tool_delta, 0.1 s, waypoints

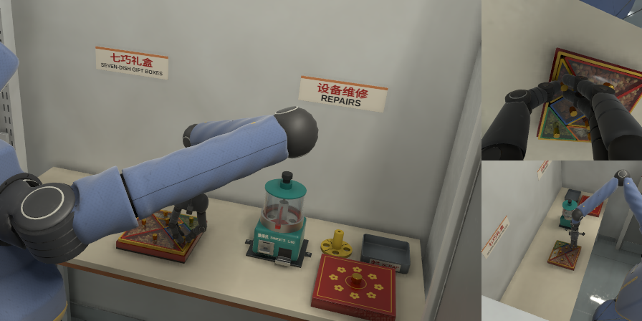R -112 946 1472, -11 99 0, -99 -11 5, 2, tips 0 -13 177, 15 10 179, -15 13 178. Base. Camera 1012, 3 41 91, 100 -8 0

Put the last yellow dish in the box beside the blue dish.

R500500501500500500498t500501500i500499499m500499500 B500500500
